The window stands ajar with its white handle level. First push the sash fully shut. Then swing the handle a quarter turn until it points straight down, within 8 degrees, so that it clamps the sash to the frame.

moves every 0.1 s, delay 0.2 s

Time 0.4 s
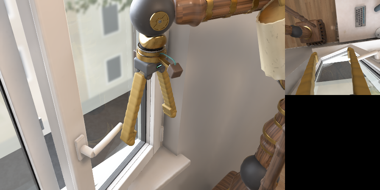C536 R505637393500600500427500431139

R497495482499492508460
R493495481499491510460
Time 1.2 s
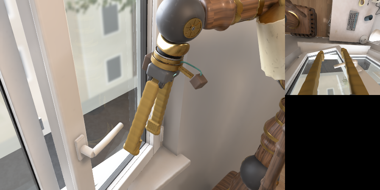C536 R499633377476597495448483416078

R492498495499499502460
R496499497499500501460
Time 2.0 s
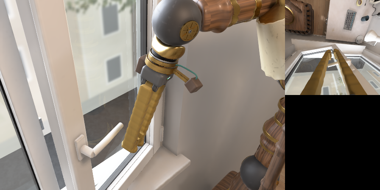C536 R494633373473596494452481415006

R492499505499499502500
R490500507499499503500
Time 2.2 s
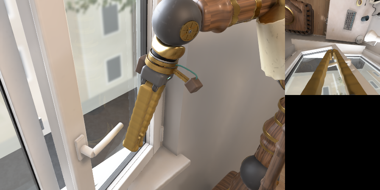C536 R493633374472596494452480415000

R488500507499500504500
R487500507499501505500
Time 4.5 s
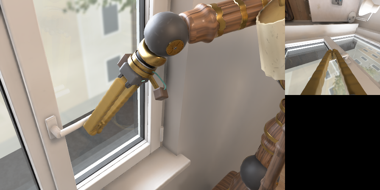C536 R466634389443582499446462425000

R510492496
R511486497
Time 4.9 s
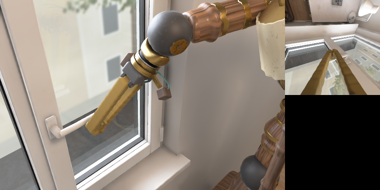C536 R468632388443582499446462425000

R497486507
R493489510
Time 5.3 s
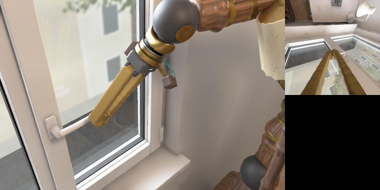C536 R470625389444583499446462425000

R494498505
hold
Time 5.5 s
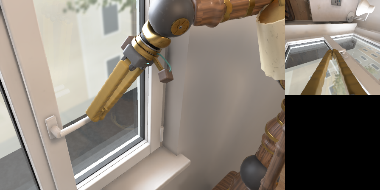C536 R468623391444583499446462425000

R500500500
hold
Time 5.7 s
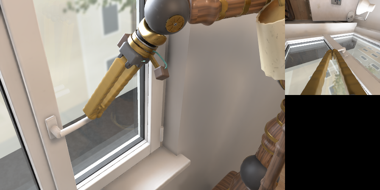C536 R466623393444583499446462425000

hold
R499503501
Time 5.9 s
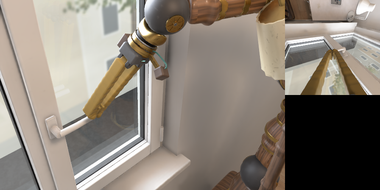C536 R466623393444583499446462425000

R499507501
R499511501
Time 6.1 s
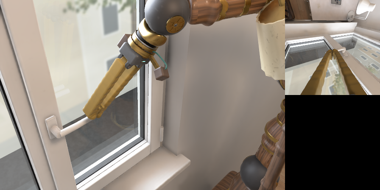C536 R466623393444583499446462425000

R500514500
R499518498
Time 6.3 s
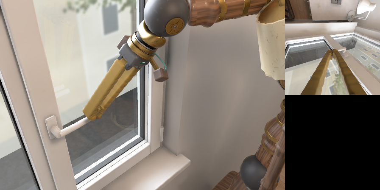C536 R466624393443582499446462425000

R496527498
R492531499
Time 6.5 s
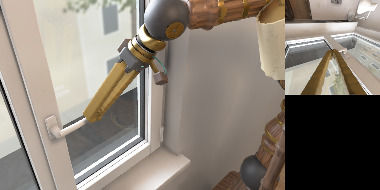C536 R466626393443582499446462425000

R488531499
R485529497
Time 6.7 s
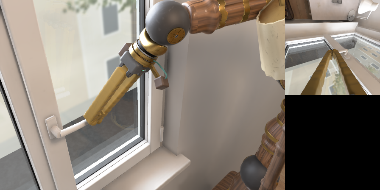C536 R466629393443582500446462425000

R483529495
R482526493
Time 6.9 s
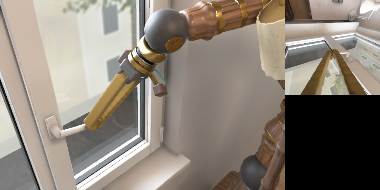C536 R465634392443582500445462425000

R480524491
R478523489
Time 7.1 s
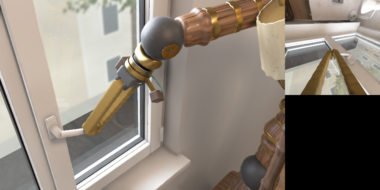C536 R464638391444583500445462425000

R477521488
R477517488
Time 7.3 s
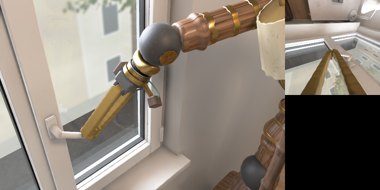C536 R462641390443582500445462425000

R477514488
R478510488
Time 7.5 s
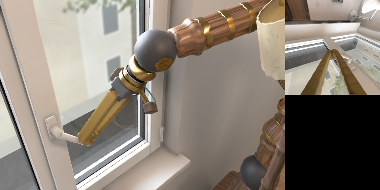C536 R460644388443582500445462425000

R479508490
R481506491
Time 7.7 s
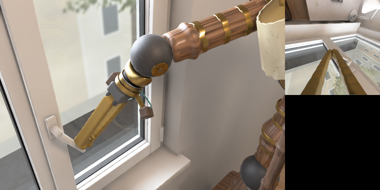C536 R457646386444583500445462425000

R482504492
R482503492
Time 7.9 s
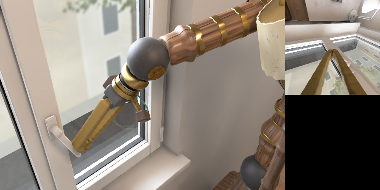C536 R456647385444583500445462425000

R483503493
hold
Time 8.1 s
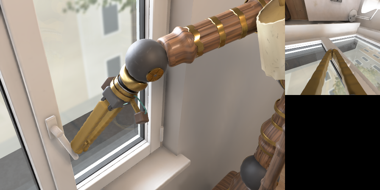C536 R455647384444583499445462425000

hold
hold
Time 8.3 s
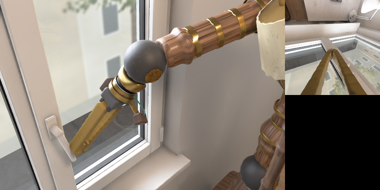C536 R455647384444583499445462425000

R494503500
R501505505
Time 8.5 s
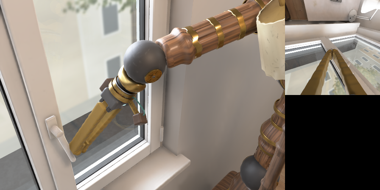C536 R454647384444583499445462425000

R504511507
R504516506
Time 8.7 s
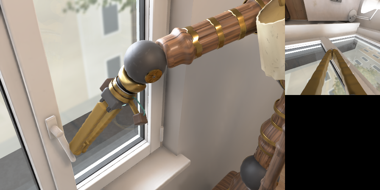C536 R455647384443582499446461425000

R502514504
R500512501
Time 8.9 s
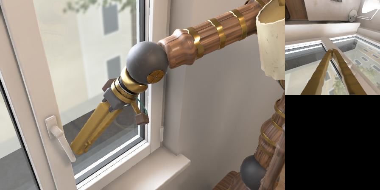C536 R455650385443582499446461425000

R496508496
R493504493
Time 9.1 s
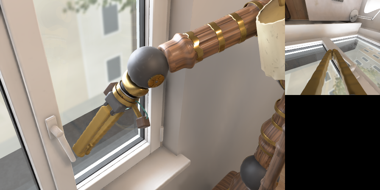C536 R456653386443582499446462425000

R491502491
R488503489
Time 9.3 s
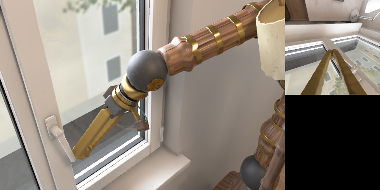C536 R455655386443582499446462425000

R486502488
R488501488
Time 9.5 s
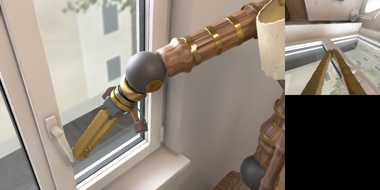C536 R455655385443582499445462426000

R489501490
R490500491
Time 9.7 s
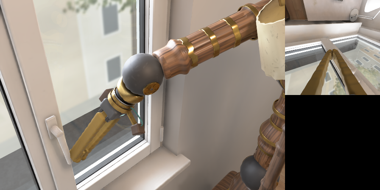C536 R453655384444583500445462426000

R491500492
R491500492
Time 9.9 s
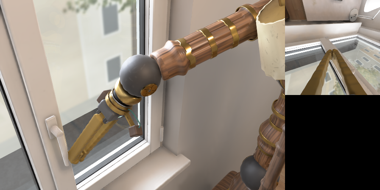C536 R452656383444583500445462426000

hold
hold
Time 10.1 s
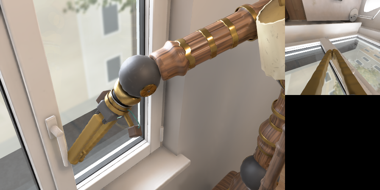C536 R452656382444583500445462426000

R498499496
R506498501500498499540
R520493505499499496540
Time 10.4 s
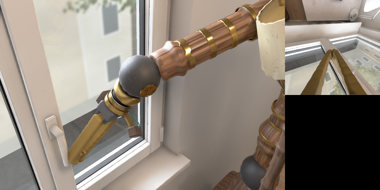C536 R452656382444583500445462426000

R533487508499500493540
R542481505498502490540
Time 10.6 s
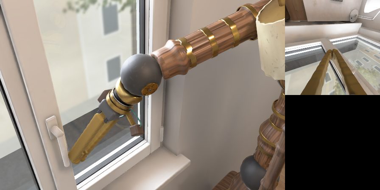C536 R454655383445583499445462426000

R545476499498502487540
R544471493498502488540
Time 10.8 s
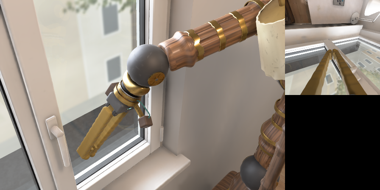C536 R462652385449586498442465426004

R539471489498502490540
R530476489499501493540
